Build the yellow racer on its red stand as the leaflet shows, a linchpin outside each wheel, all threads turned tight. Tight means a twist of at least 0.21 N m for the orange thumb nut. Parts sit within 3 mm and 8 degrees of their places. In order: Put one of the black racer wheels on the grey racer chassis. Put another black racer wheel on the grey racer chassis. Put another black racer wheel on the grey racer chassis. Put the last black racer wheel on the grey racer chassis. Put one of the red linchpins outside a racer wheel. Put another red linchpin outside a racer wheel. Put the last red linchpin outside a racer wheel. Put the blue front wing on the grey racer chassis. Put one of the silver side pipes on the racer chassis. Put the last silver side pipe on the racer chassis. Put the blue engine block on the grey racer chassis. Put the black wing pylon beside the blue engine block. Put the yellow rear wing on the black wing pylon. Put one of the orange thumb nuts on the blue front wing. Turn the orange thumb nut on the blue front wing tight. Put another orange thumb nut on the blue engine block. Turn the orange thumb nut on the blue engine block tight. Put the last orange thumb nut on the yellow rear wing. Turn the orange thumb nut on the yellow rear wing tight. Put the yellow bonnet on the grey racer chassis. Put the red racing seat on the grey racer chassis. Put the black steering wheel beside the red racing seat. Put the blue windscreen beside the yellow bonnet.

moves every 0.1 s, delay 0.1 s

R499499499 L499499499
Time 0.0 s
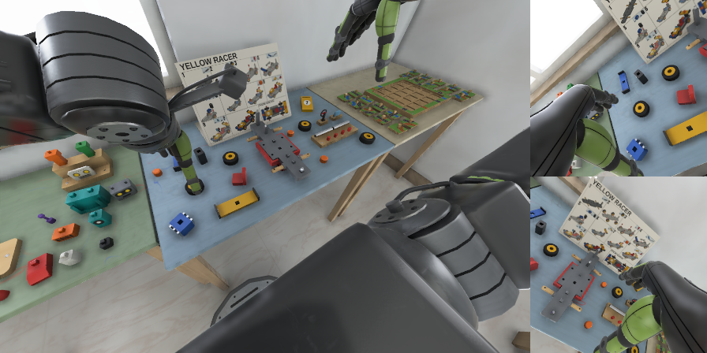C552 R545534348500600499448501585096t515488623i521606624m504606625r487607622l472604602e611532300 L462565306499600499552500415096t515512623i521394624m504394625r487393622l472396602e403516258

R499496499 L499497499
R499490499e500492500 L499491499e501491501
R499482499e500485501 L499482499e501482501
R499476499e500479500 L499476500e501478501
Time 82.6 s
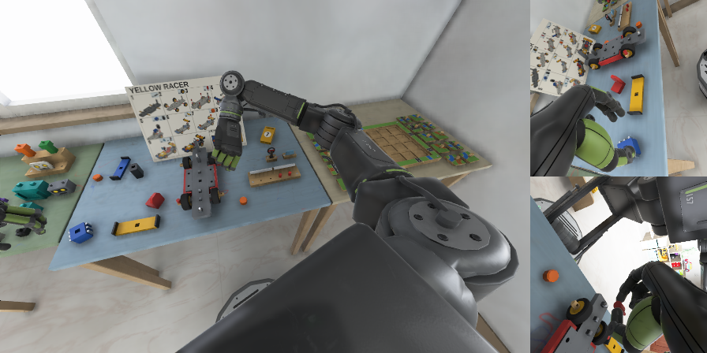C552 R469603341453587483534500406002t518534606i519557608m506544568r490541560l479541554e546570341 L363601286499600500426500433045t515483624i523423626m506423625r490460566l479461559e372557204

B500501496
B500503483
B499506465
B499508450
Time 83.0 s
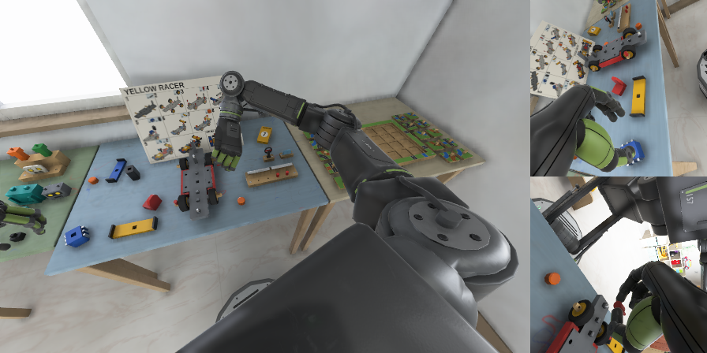C552 R469603341453587483535500406002t518534606i519557608m506544568r490542560l479541554e545570341 L363601286499600500426500432045t515483624i523423626m506423625r490460566l479461559e372557204

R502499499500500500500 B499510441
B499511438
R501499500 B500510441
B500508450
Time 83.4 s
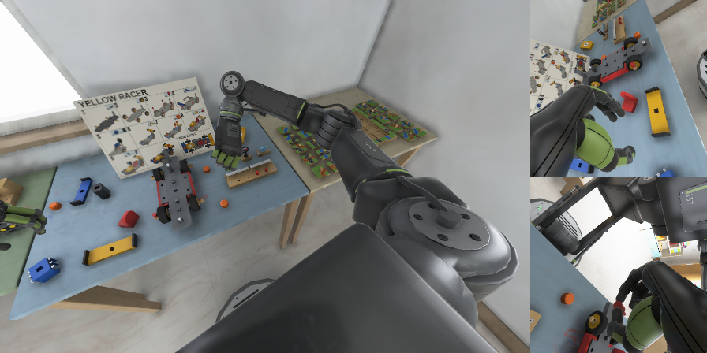C552 R469603342453587483534500406002t518534606i519557608m506544568r490542560l479541554e546570341 L363601287499600500426500433045t515483624i523423626m506423625r490460566l479461560e372557205

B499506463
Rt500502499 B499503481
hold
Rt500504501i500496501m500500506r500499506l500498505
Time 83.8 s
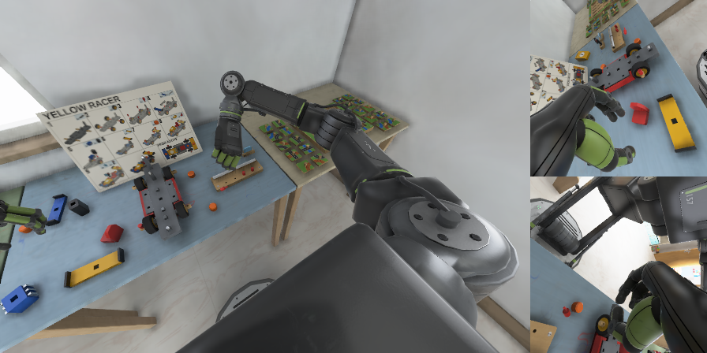C552 R469603342453587483535500406000t518536605i519555607m506544568r490542560l479541554e546570341 L363601286499600500426500433045t515483624i523423626m506423625r490460566l479461560e372557204

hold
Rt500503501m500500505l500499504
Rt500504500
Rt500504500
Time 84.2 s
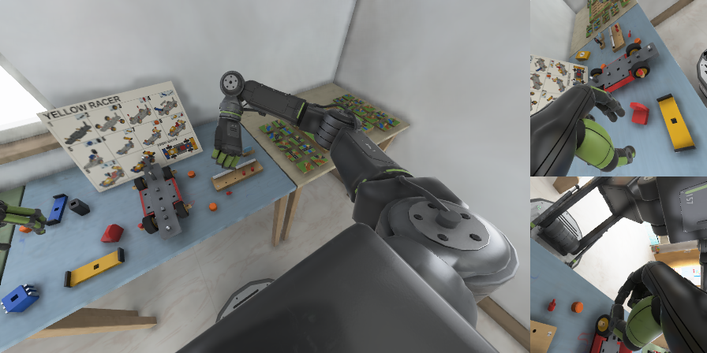C552 R469603342453587483535500406000t518540607i519552608m506544574r490541566l479539560e546570341 L363601286499600500426500433045t515483624i523423626m506423625r490460566l479461560e372557204

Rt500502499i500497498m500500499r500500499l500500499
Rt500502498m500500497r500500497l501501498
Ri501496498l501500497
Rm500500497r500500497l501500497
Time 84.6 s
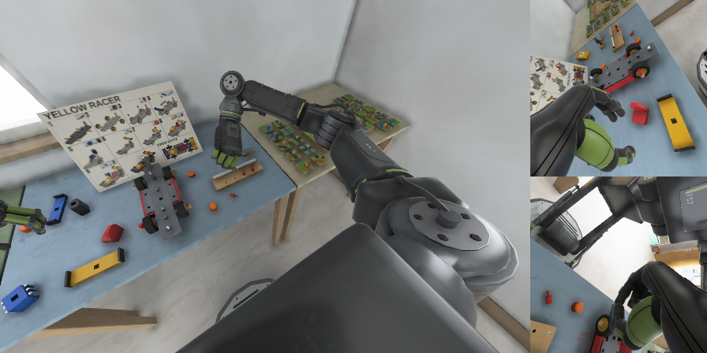C552 R469603342453587483535500406000t517540606i519551608m507544572r490541564l479539558e546570341 L363601286499600500426500433045t515483624i523423626m506423625r490460566l479461560e372557204

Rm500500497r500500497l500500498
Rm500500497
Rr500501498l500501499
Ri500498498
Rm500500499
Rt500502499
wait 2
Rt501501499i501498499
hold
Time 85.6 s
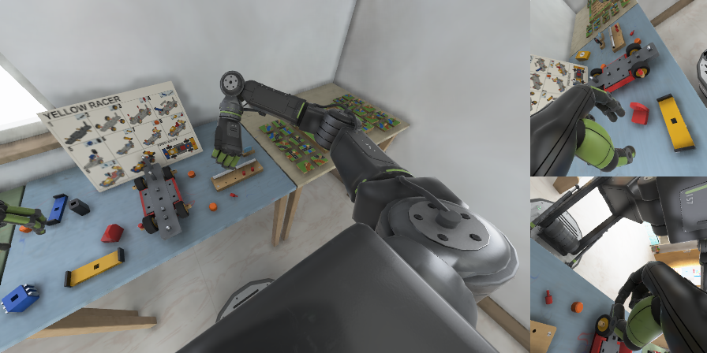C552 R469603342453587483535500406000t517540606i519551608m507544568r490541560l479540555e546570341 L363601286499600500426500433045t515483624i523423626m506423625r490460566l479461560e372557204

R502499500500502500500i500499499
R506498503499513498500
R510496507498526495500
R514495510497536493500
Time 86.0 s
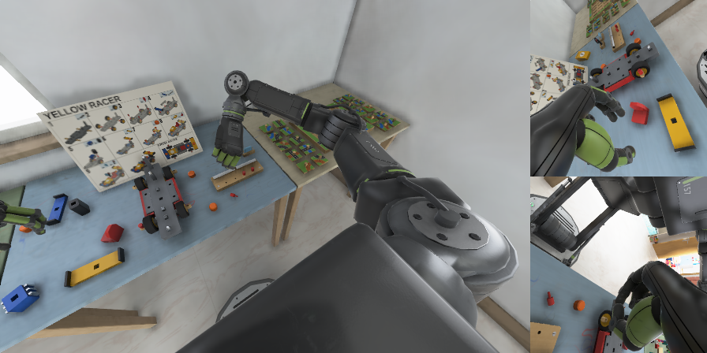C552 R471603344454588491515498401000t518540606i519552608m507544568r490541560l479540555e552570341 L363601286499600500426500433045t515483624i523423626m506423625r490460566l479461560e372557204

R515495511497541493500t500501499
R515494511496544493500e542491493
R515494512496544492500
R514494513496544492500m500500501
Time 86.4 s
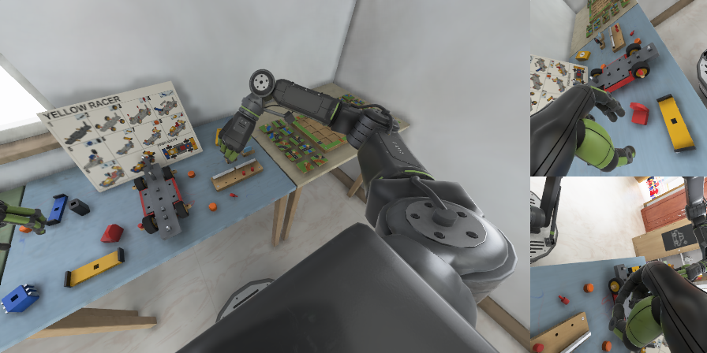C552 R478601350468594514451496413000t518539606i519551607m507544568r490541560l479540555e569567338 L363601286499600500426500433045t515483624i523423626m506423625r490460566l479461560e372557204

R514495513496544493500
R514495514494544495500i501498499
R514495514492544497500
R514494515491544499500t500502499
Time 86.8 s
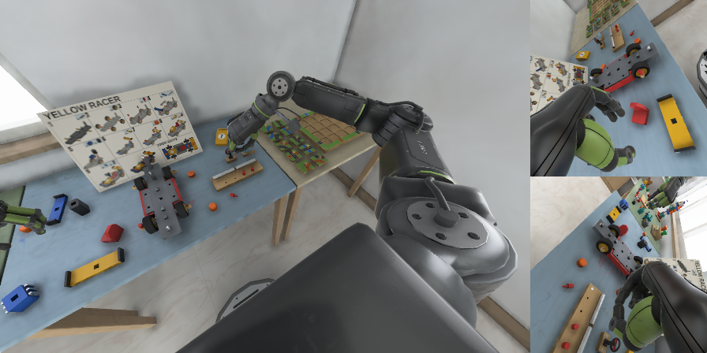C552 R484599357490597520407498464000t518539606i520551607m507544568r490541560l479540555e581563333 L363601287499600500426500433045t515483624i523423626m506423625r490460566l479461560e372557204

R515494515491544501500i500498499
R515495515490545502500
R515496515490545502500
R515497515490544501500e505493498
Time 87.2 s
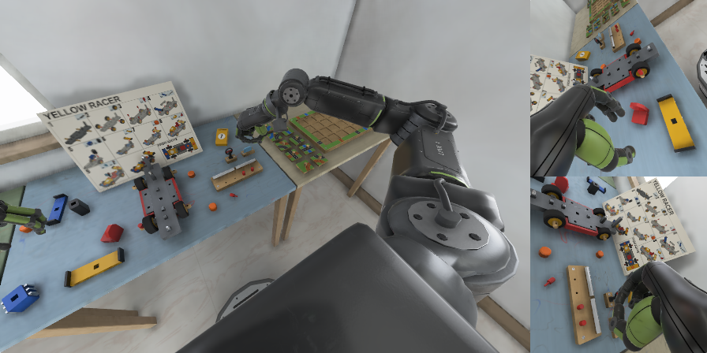C552 R491597364499599510405496532000t517539605i520551607m507544568r490541560l479540555e587560330 L363601287499600500426500433045t515483624i523423626m506423625r490460566l479461560e372557205

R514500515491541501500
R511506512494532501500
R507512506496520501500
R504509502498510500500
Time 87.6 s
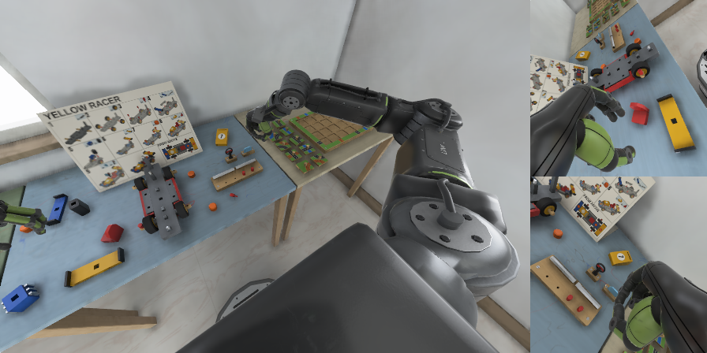C552 R496600369500600501431499573000t517539605i520551607m507544568r490541560l479540555e587560330 L363601287499600500426500433045t515483624i523423626m506423625r490460566l479461560e372557205

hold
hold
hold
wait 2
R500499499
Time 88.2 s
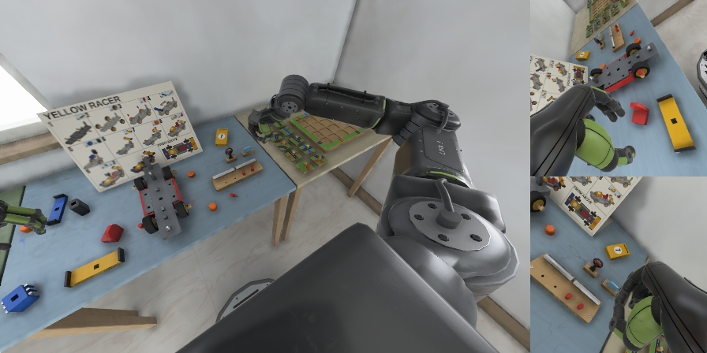C552 R496601369500600500434500575000t517539605i520551607m507544568r490541560l479540555e587560330 L363601287499600500426500433045t515483624i523423626m506423625r490460566l479461560e372557204

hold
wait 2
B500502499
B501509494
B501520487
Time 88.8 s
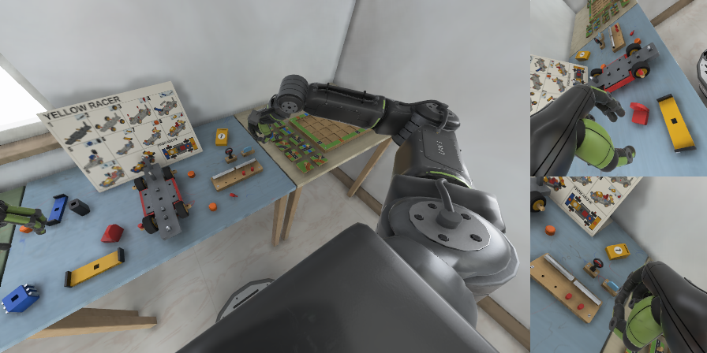C552 R496601369500600500433500575000t517539605i520551607m507544568r490541560l479540555e585560330 L362600286499600500426499433045t515483624i523423626m506423625r490460566l479461560e371557204

B502530481
B503539476
B504546471
B505552466
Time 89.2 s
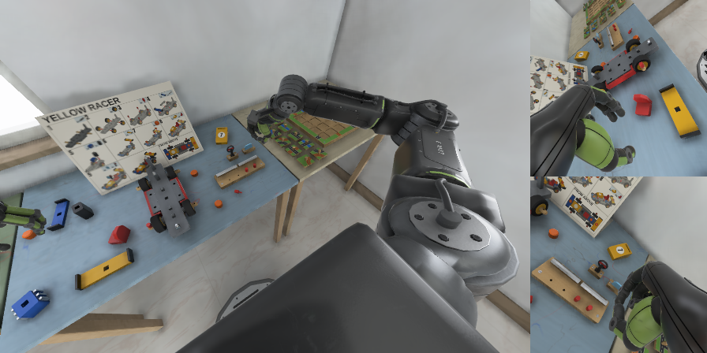C552 R495601369500600500433500575000t517539605i520551607m507544568r490541560l479540555e586560331 L362601286499600500426500432045t515483624i523423626m506423625r490460566l479461560e371557204

B506557463
B506560461
B506561460
B506560461
